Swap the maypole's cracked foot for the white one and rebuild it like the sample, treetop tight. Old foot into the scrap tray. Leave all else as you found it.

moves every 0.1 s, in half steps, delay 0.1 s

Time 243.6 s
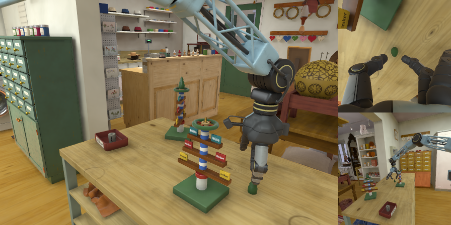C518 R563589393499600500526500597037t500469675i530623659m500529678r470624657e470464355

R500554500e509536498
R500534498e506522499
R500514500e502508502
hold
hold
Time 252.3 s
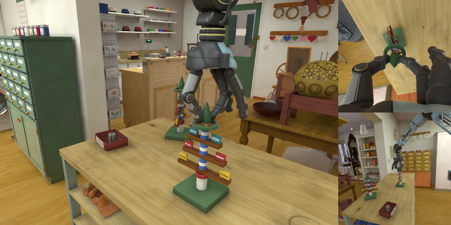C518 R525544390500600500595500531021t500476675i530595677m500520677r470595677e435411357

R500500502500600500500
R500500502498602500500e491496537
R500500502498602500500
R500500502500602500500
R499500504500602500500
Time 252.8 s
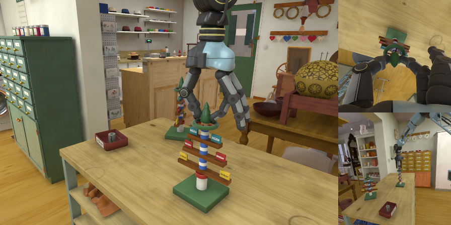C518 R525544390500600500584500445021t500476675i530595677m500521677r470595677e432409367

R499500504500602500500
R500500502500602500500
R500500502500602500500
R500500502500602500500e493504537
R499500504498602500500
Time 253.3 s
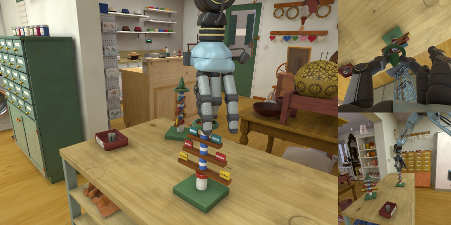C518 R525544390500600501509501400021t500477675i530595677m500521678r470595677e429410378

R500500502498602500500
R499500504500600500500
R500500502500600500500
R500500502500592500500e495510534
R500500502500580502500m500482494
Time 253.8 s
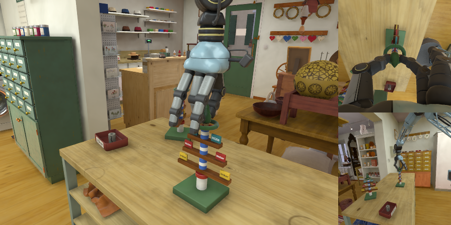C518 R525544390501600500428501430021t500477675i530595677m500521678r470595677e427411388

R500500502500554500500t500506498m500491497
Rt500499500m500499500
R500498502500502500500m500500499
Rt500499500m500500499
R500500500500482500500t500499500
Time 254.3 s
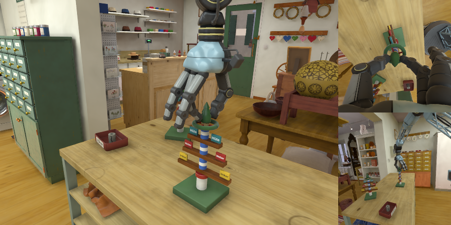C518 R525544390500600500410500456024t500476675i530595677m500523678r470595677e426413393

R500500500500458500500t500498500m500501500
R500500500500432500500t500496500m500502500
R500500498500412500500t500497500m500503500
R500500500500402500500
R498498500500400500500i500502499m500501500r500502499e509490453
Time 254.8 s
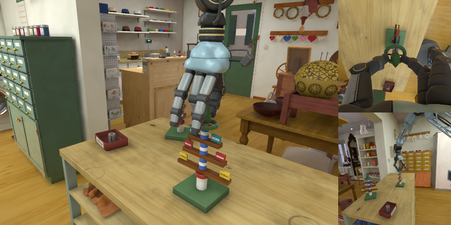C518 R525544390500600500444500417030t500472676i530595677m500526678r470595677e427411388

R498498500502400500500i500516491r500516492
R500498498502400500500t500499500i500519489r500522487
R500500498502402500500i500519488r500520487
R500500502500402500500i500515489r500511491
R500500500500400500500i500511491r500509493
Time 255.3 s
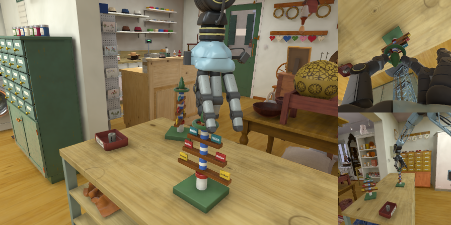C518 R525544390500600500528500404032t500471676i530614665m500527678r470614666e430410377

R500500500500400500500i500508494r500509492
R500500500502400500500e511500455
R498500500502400500500r500505496
R498500498502400500500
R500500500500402500500r500505496
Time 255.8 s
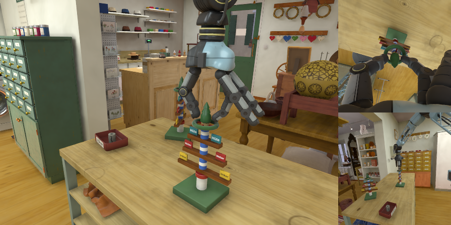C518 R525544390500600500592500461032t500471676i530624657m500527678r470621660e432409367

R500500500500402500500
R500500500500400500500e511504455
R498500498502400500500
R500500498502402500500
R500500500500402500500
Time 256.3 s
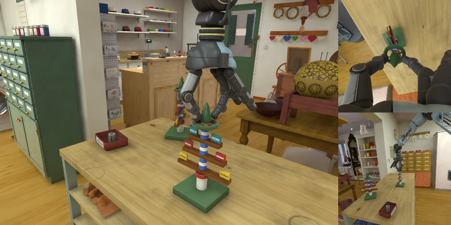C518 R525544390500600500589500546032t500471676i530624657m500527678r470623658e434410357

R500498502500400500500i500500499
R498498500500400500500
R500500498500402500500i500501499e513512456
R500502500500402500500
R500500500500400502500
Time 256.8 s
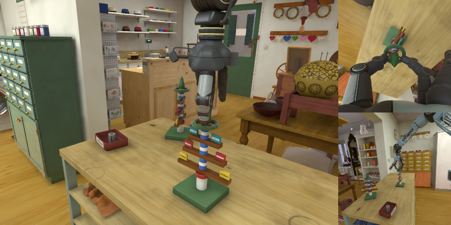C518 R525544390500600500522500598032t500471676i530625656m500527678r470623658e437412348

R500500500500400502500
R500500500500400500500
R500500500502406500500
R500498500502418500500e510518459
R500500500500436500500t500502500m500498500
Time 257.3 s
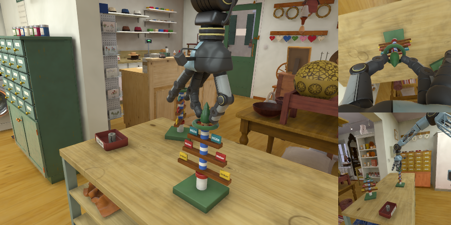C518 R525544390500600500440500580032t500471676i530625657m500527678r470623658e440416338

R500502500500466500500t500504500m500496500
R500500502500492500500t500504500m500496500
Rt500504500m500496500
Rt500504500m500496500
Rt500499500m500496500
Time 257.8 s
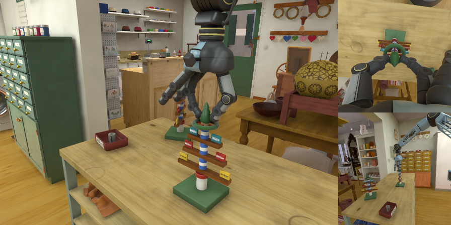C518 R525544391500600500425500566024t500475676i530625657m500523678r470623658e441418334

Rt500503499i500498501m500495498r500501499
Rt500508497i500493506m500487495r500497502
Rt500514495i500493506m500481492r500493505
Ri500492506r500492507
R500498500500518500500i500492506m500481493r500494504
R498498500500544500500i500492506r500496502
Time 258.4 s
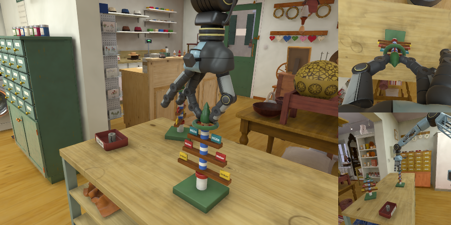C518 R525544391500600500426500567021t500477675i530616664m500521677r470613667e441418334

R498498500500570500500i500492505r500496503
R498498500500588500500i500492505r500492505
R498498500500598500500i500492505e489484537
R498498500498600500500i500492505r500497502
R498498500498600500500i500492504r500498501
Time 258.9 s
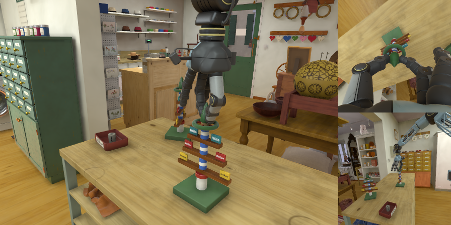C518 R525544390500600500485500599021t500477675i530604672m500521677r470604673e439415341

R498498502500600500500
R498498502500600500500i500495502r500499500
R498498502500600500500i500496502r500498501e491490537
R498498502500600500500
R498498502500600500500r500496502
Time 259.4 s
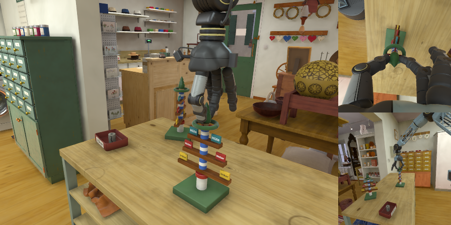C518 R525544390500600500567500574021t500476675i530595676m500521677r470602673e436412352

R498498502500600500500
R500498502498600500500
R499498504498598500500e491496537
R499498504500598500500r500498501
R499498504500600500500
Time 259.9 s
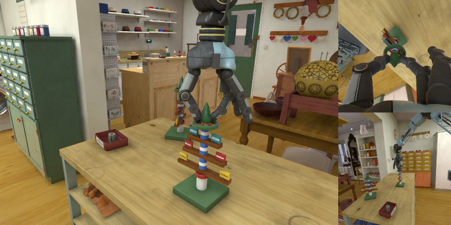C518 R525544390500600500600500496021t500476675i530594677m500521677r470599675e433410362

R499498504500600500500
R499498504500600500500
R499498504500600500500
R499498504500600500500
R501498504500600500500e491502537
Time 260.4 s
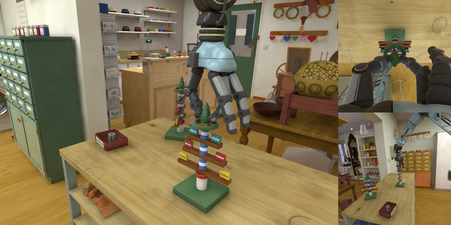C518 R525544390500600500560501420021t500477675i530594677m500521678r470597676e431409371

R501498504500598500500
R502498502498598500500
R501498504498600500500
R501498504500600500500
R502498502500600500500e493506535
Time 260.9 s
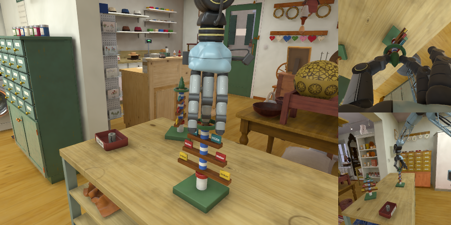C518 R525544390500600500477500403021t500477675i530594677m500521678r470597676e429410382

R500498502500600500500
R500498502500594500500
R500498502500582500500
R500498502498560500500t500507498m500488496
R500500502498530500500t500501500m500498500
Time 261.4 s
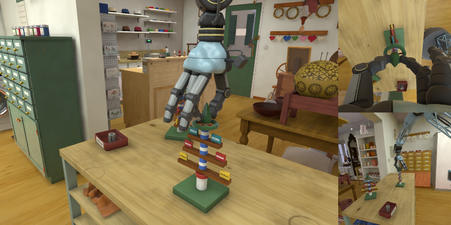C518 R525544390500600500414500449021t500477675i530594677m500521678r470597676e427412391

Rt500499500m500501500
R500500500
R500500500500488500500t500499499m500500499
R500500500500464500500m500500499
R500500500500438500500t500496500m500503500
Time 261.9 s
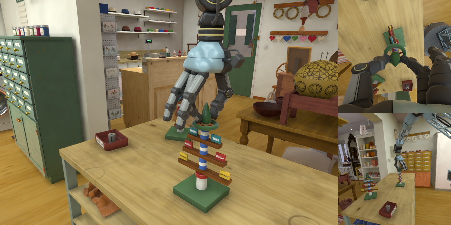C518 R525544391501600500413500451025t500475675i530594677m500524678r470597676e426413393

R500500498500418500500t500497500m500503500
R500500498502406500500e509490453
R498500500502402500500i500509496r500508496
R498498500500400500500t500499500i500517491r500516491
R500498502500400500500t500499501i500517490r500520487
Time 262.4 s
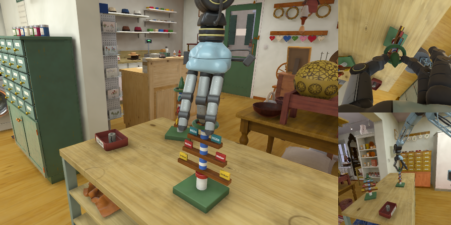C518 R525544390500600500470500405031t500472675i530599675m500527678r470601674e428411384

R500500502500400500500i500516490r500516488e511494455
R500502498502400500500t500499501i500514489r500510492
R500500498502400500500t500499500i500511491r500509493
R500500500500402500500i500507494r500509493
R500498502500402500500r500505496
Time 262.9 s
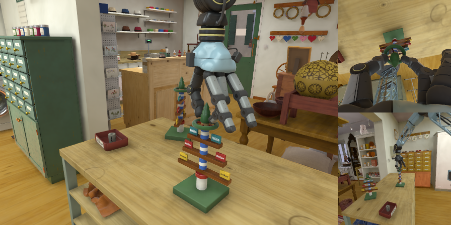C518 R525544390500600500555500417032t500471676i530622659m500527678r470620661e431409374

R498500500500400500500i500502498r500503497
R498498498502400500500
R498500498502400500500e513502454
R500500500500402500500
R500500500500402500500
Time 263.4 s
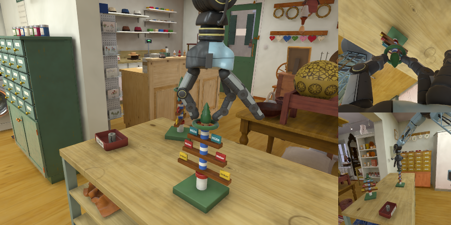C518 R525544390500600500599500490033t500471676i530624657m500527678r470624657e433409364

R500500502500400500500
R500500498500400500500e513508456
R500500498500402500500
R500500498500402502500
R500498500500400502500
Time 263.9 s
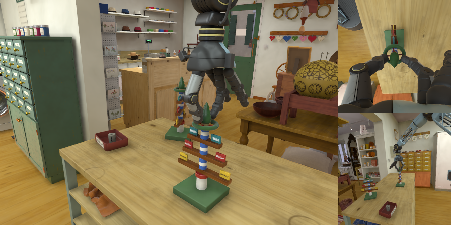C518 R525544390500600500572500570033t500471676i530624657m500527678r470624657e435411354

R500500500502400500500
R500500500502402500500
R498500500500402500500e513516456
R500500502500400500500
R500500500500400500500
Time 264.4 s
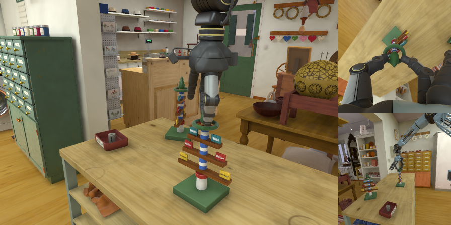C518 R525544391500600499492501600033t500471676i530624657m500527678r470624657e438414344

R500500498500402500500
R500500500500414500500
R498500500500428500500t500501500m500499500
R500500500500458500500t500505500m500495500
hold
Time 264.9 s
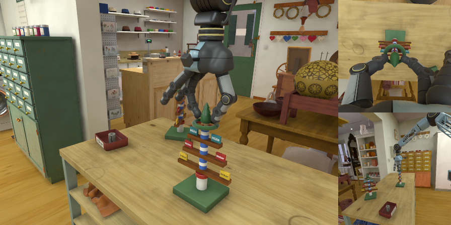C518 R525544390500600499426501567032t500471676i530624657m500526678r470624657e441417335

Rt500505500m500495500
Rt500505500m500499500
Rt500501500m500499500
Rt500504498i500498502m500491497r500498502
Rt500509497i500495504m500483494r500493506
Rt500513495i500493506m500479491r500493506
